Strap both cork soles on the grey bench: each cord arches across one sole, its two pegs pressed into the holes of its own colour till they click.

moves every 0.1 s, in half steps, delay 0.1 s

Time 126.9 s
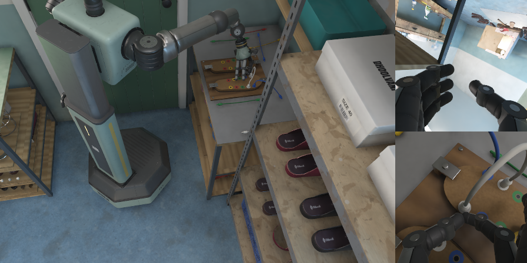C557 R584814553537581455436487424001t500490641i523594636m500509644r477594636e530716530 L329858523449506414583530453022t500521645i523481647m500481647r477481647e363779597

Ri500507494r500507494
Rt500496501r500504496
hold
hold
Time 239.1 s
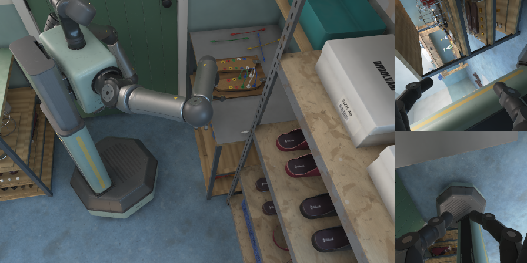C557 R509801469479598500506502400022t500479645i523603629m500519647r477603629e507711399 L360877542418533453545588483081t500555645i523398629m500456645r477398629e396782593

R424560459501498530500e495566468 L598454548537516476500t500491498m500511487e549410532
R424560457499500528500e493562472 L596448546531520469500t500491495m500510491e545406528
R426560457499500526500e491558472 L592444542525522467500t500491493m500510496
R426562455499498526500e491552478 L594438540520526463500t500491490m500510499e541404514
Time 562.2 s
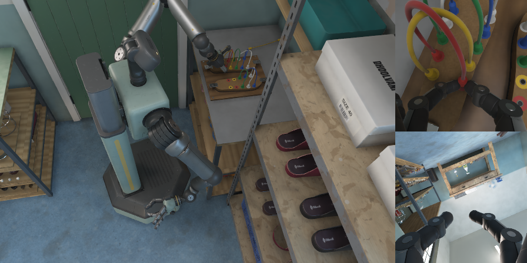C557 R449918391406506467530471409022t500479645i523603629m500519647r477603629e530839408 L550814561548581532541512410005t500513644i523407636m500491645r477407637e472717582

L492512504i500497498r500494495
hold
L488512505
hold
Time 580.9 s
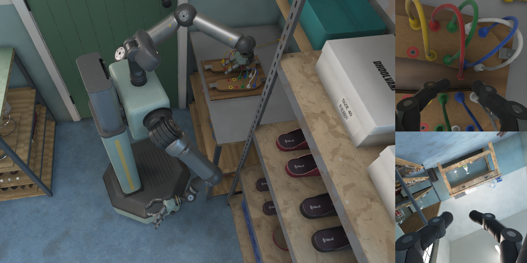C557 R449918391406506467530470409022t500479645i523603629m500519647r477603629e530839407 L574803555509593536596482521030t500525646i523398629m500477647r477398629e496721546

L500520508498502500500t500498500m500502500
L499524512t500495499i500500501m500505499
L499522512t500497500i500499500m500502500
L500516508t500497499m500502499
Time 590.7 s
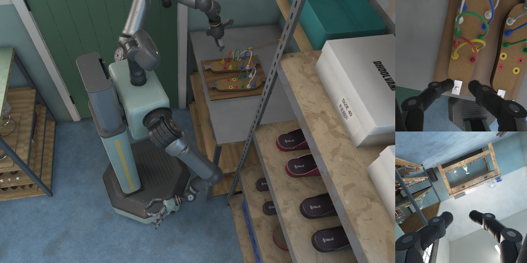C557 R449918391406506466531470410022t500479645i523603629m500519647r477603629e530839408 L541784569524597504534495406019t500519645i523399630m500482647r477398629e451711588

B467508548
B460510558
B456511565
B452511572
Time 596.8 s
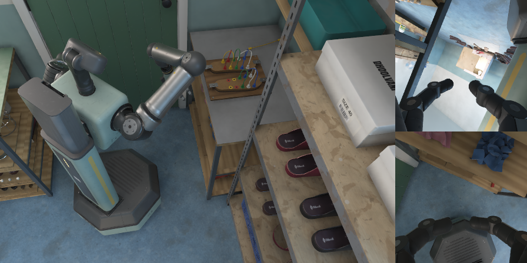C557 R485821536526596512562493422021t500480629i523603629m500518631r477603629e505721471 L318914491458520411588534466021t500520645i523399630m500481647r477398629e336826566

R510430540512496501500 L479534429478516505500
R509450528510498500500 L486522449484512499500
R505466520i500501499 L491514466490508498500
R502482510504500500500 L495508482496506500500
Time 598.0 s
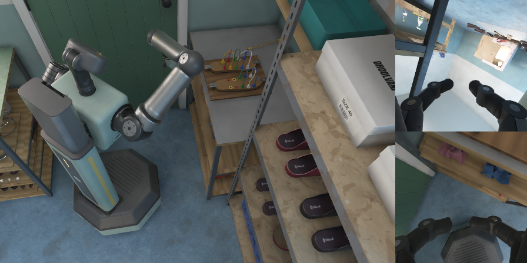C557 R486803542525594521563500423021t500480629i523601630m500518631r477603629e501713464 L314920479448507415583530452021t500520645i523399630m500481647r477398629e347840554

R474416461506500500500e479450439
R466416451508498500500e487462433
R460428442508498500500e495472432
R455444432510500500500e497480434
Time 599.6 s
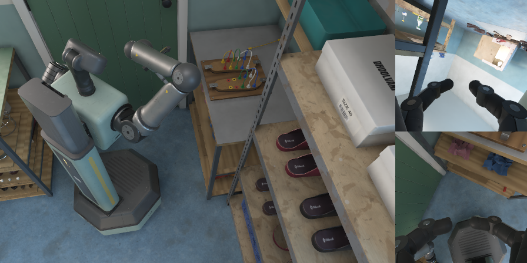C557 R469780518524591534565511425021t500480629i523601630m500518631r477603629e500702437 L315920478449507414583530453021t500520645i523399630m500481647r477398629e348840553

B528476522
B537469528
B543464533
B547460537
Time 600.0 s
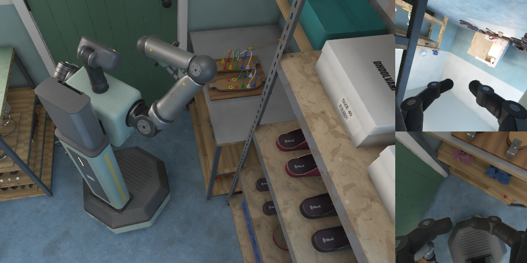C557 R480780528522591536570511430021t500480629i523601630m500518631r477603629e513702447 L329920477455507411586530459021t500520645i523399630m500481647r477398629e355840554

B548460538
B547461537
B545462535
B540467531
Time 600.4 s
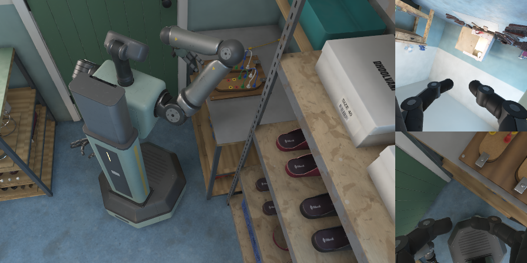C557 R499781547517591538578511439021t500480629i523601630m500518631r477603629e544702473 L355919478466507406590530470021t500520645i523399630m500481647r477398629e373840558

B534472526
B524480519
B514488512
hold
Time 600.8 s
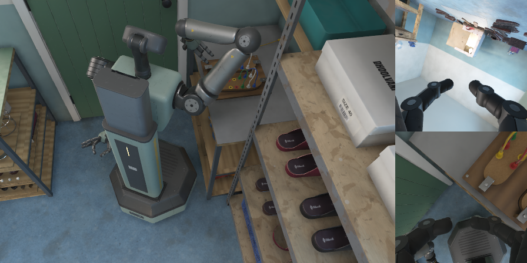C557 R508781557514591539582511444021t500480629i523601630m500518631r477603629e557702486 L368919480472507404592530475021t500520645i523399630m500481647r477398629e381840561

hold
hold
hold
hold
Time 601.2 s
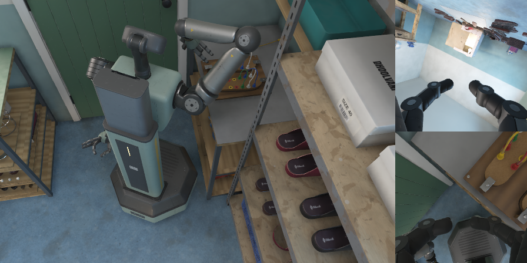C557 R506780557515591539582511444021t500480629i523601630m500518631r477603629e557702486 L367920479472507404592530475021t500520645i523399630m500481647r477398629e380840560

hold
hold
hold
R514496503502514506500t500503500m500498500
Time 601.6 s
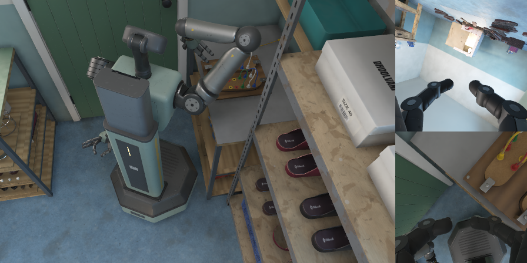C557 R507780557515591539582511444021t500480629i523601630m500518631r477603629e557702487 L368920480472507404592530475021t500520645i523399630m500481647r477398629e381840561

R530492509503530512500t500501500m500499500
R547490516507546520500t500507497i500499500m500489495r500497503
R561490521509558524500t500501500i500501499m500499500r500499500
R571492521509566528500t500501500m500499500e535524487
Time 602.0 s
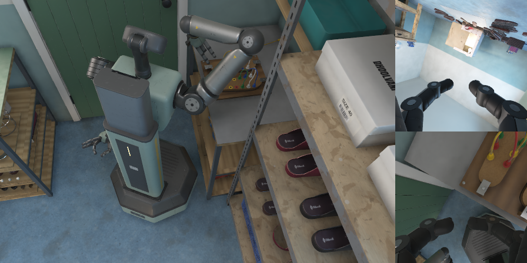C557 R514779560515591539563521425013t500483628i523600632m500514629r477602629e560704486 L368920480472507404592530475021t500520645i523399630m500481647r477398629e381840561

R575494519509568526500t500507497i500502499m500489495r500498501e523514479
R575496519509570526500t500500501i500503497m500500501r500502498e517508475
R575496519509570524500t500502499m500498499e519512485
R577498519511570522500t500498502m500506504r500504496e522520493
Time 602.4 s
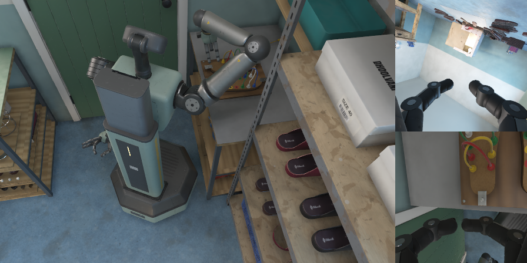C557 R533778565516592536506536407007t500485628i523601630m500510628r477598633e567708481 L368920479472507404592530475021t500520645i523399630m500481647r477398629e381840561

R579498517511570522500t500499501e522522497
R579498515511568520500m500503502r500504496e518516497
R579498517511570518500r500506494e506502492
R579500517513570519500r500507494e502502494
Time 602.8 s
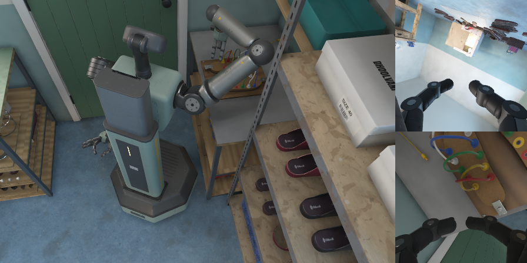C557 R550778570520592534452539421012t500485629i523602629m500514631r477598633e571712480 L368919480472507404592530475021t500520645i523399630m500481647r477398629e381840561

R577498515515568515500e508508500
R579500515517568513500r500504496e512512507
R581500515519570513500r500501499e512514509
R583502516520570511500e510514510
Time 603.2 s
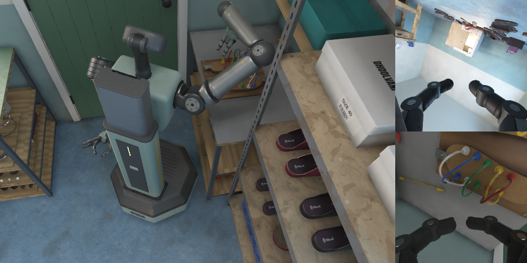C557 R568779573527590533416539462012t500484629i523602629m500514631r477603629e573714480 L368920479472507404592530475021t500520645i523399630m500481647r477398629e381840560

R583502514522568509500e509514512
R583504514524566509500e512516511
R587506514526566509500e514518511
R589512514528564507500e513520515
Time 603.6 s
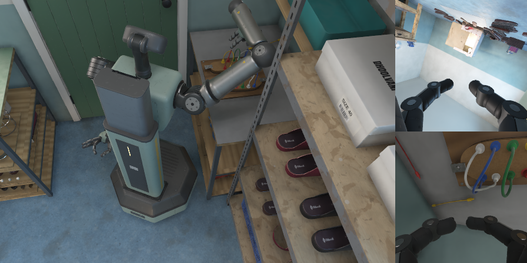C557 R588780577537587532407534515012t500484629i523602629m500514631r477603629e576718482 L368920480472507404592530475021t500520645i523399630m500481647r477398629e381840561

R589516516528562507500e513522515
R591524516528560511500
R593532516527560513500
R595540516525556517500
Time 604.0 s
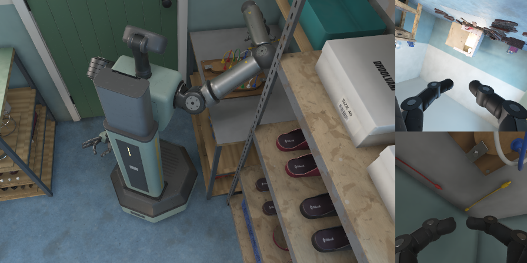C557 R608785581545584530423519561012t500484629i523602629m500514631r477603629e579724486 L368920479472507404592530475021t500520645i523399630m500481647r477398629e381840561

R595548516523552519500
R591558516519548521500
R589566516517546521500
R583574516513540521500
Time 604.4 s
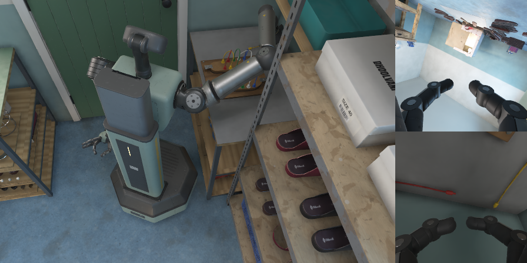C557 R629798584542587526451498587012t500484629i523602629m500514631r477603629e583733494 L368920479472507404592530475021t500520645i523399630m500481647r477398629e381840561

R576578513509532520500
R558574510507524516500e504558548
R542564506506516510500e505552534
R526548501504508504500
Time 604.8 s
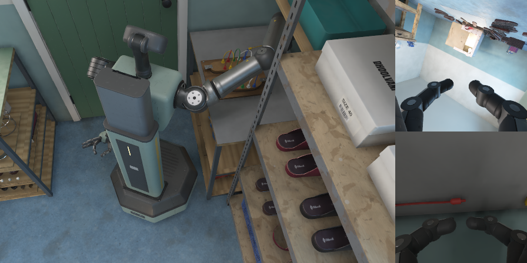C557 R643815587536591522470489595012t500484629i523602629m500514631r477603629e584744504 L368919480472507404592530475021t500520645i523399630m500481647r477398629e381840561

R514532499502504500500
R504514498
hold
hold
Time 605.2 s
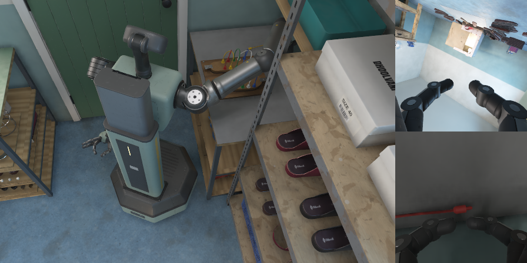C557 R645819587536590523471488595012t500484629i523602629m500514631r477603629e584747505 L368919479472507404592530475021t500520645i523399630m500481647r477398629e381840561

hold
hold
hold
R496496498
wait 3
R520504507515494481500e528526457
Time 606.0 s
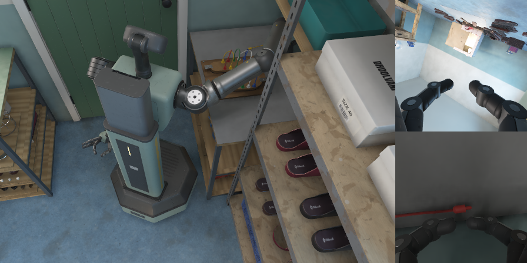C557 R644819587536590523471488595012t500484629i523602629m500514631r477603629e584747504 L368919479472507404592530475021t500520645i523399630m500481647r477398629e381840561

R541508516526490463500e543546424
R544510508519494473500e528540455
R530514507509498488500e506520492
R512520507e500514506
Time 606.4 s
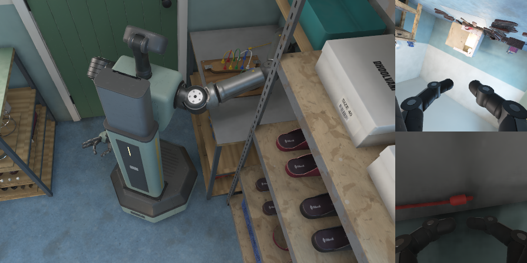C557 R653822589550579535464482592012t500484629i523602629m500514631r477603629e590754495 L368919479472507404592530475021t500520645i523399630m500481647r477398629e381840560

R502522502
R500518496
R498512496
R488504495
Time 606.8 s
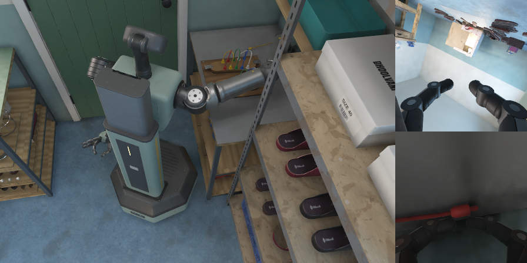C557 R653826590550579536464481591012t500485629i523602629m500514631r477603629e590756495 L368919479472507404592530475021t500520645i523399630m500481647r477398629e381840561

R478502495
R470502493
R466502491
R464502488t500499501
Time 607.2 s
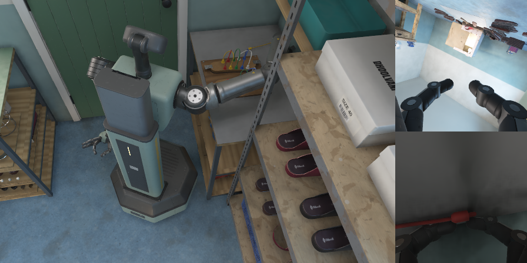C557 R648826589550579536464481591011t500485628i523602629m500514631r477603629e591756492 L368920479472507404592530475021t500520645i523399630m500481647r477398629e381840561

R462502488
R462502490
R464502490
R468502491t500499502
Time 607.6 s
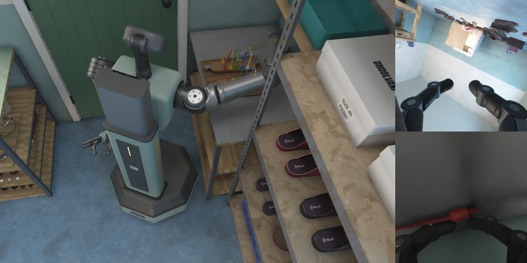C557 R642826587550579536464481591011t500485628i523602629m500514631r477603629e592756489 L368920479472507404592530475021t500520645i523399630m500481647r477398629e381840561

R474500491t500498502
R488492495
R500482498t500496502m500502500
R502464500t500494500m500505500e496484504
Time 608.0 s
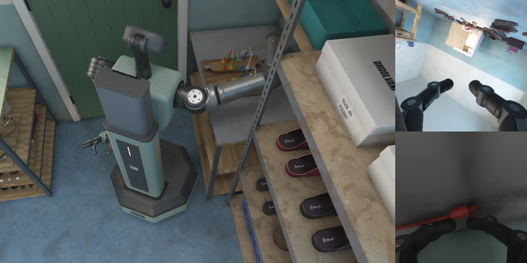C557 R639825586550579536464482591013t500483630i523602629m500514631r477603629e592755487 L368919479472507404592530475021t500520645i523399630m500481647r477398629e381840561

R498452500t500496499e494476502
R496454498
R498466498
R500480498
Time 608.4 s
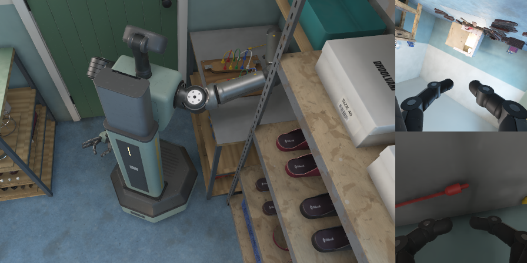C557 R639816586550579536464481591021t500480629i523602629m500519631r477603629e592751487 L368920479472507404592530475021t500520645i523399630m500481647r477398629e381840560

hold
hold
hold
R496496498494488502500
R494496498486472503500
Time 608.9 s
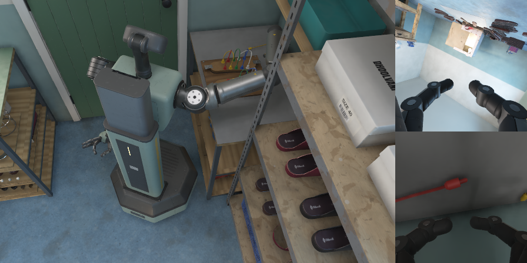C557 R639816586548580536461483590022t500480629i523602629m500519631r477603629e592751487 L368919479472507404592530475021t500520645i523399630m500481647r477398629e381840560

R494492498480458505500
R492492496478446505500
R490492496478438505500
R490494494480434507500
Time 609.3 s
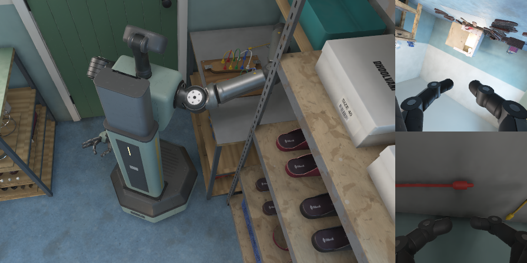C557 R637815586531588537430494571022t500480629i523602629m500519631r477603629e591749488 L368919479472507404592530475021t500520645i523399630m500481647r477398629e381840560

R492494496484432507500e487484529
R492496496488432505500e484484535
R490496496492432504500
R490498496496432506500
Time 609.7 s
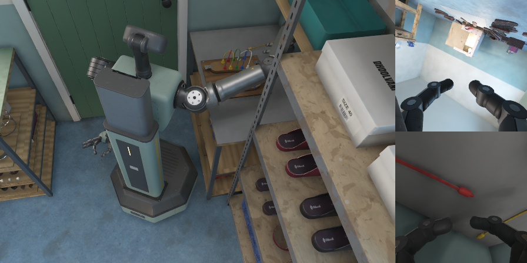C557 R635814585507592537404496528022t500480629i523602629m500519631r477603629e588747495 L368919479472507404592530475021t500520645i523399630m500481647r477398629e381840560

R490496496500432506500
R488496497504436504500e471512571
R488506495506448504500
R490522498506462504500
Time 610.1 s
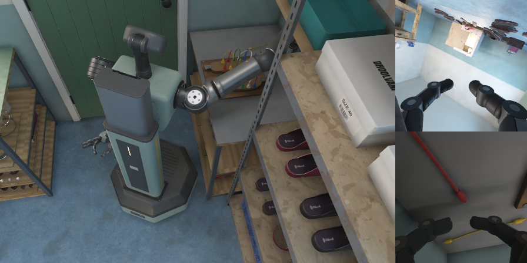C557 R633815584485592537402492482022t500480629i523602629m500519631r477603629e583748508 L368920479472507404592530475021t500520645i523399630m500481647r477398629e381840561

R492528498504478502500
R496526496502490500500
R496514496
R496504498
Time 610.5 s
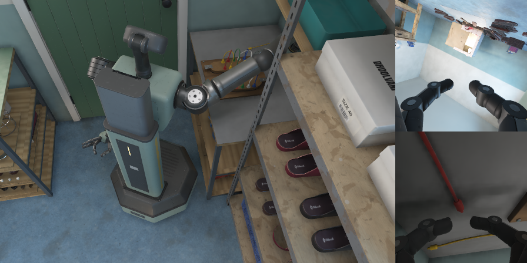C557 R632821584480591536405491471022t500480629i523602629m500519631r477603629e583751509 L368919479472507404592530475021t500520645i523399630m500481647r477398629e380840561

hold
hold
R498500498
R498504498500502500500
R500508500
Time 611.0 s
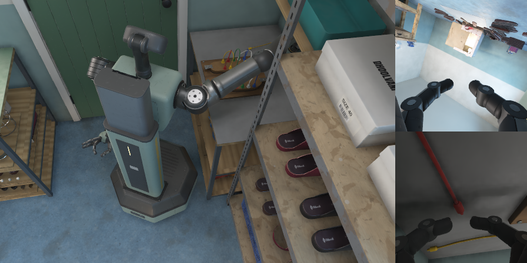C557 R632821584481591537404491472022t500480629i523602629m500519631r477603629e583752509 L368919479472507404592530475021t500520645i523399630m500481647r477398629e380840561

R500510500500502498500
R498510498
R496508498
R498508498
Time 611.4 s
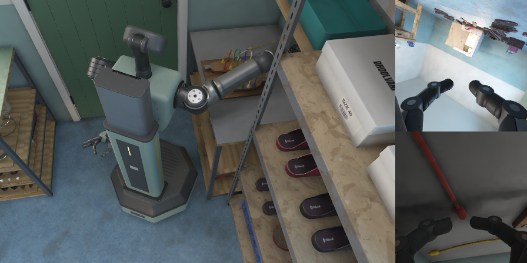C557 R633824584482591537404492473022t500480629i523602629m500519631r477603629e584753508 L368919479472507404592530475021t500520645i523399630m500481647r477398629e380840561

R498510498
R498510498
R496508498
R496508498
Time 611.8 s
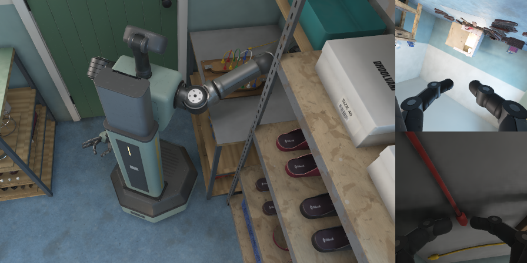C557 R632826584481591537404491473022t500480629i523602629m500519631r477603629e585754507 L368919479472507404592530475021t500520645i523399630m500481647r477398629e380840561

R498508498
R498498498
hold
Rt500499501
hold
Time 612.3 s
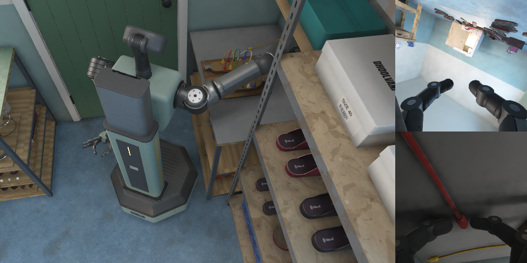C557 R633827584482591537404492473022t500480629i523602629m500519631r477603629e585754507 L368919479472507404592530475021t500520645i523399630m500481647r477398629e381840561

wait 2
Rt500500501m500499500
Rt500504500m500496500
Rt500505500m500495500
Rm500495500
Rt500504500m500495500
Rt500503500m500495500
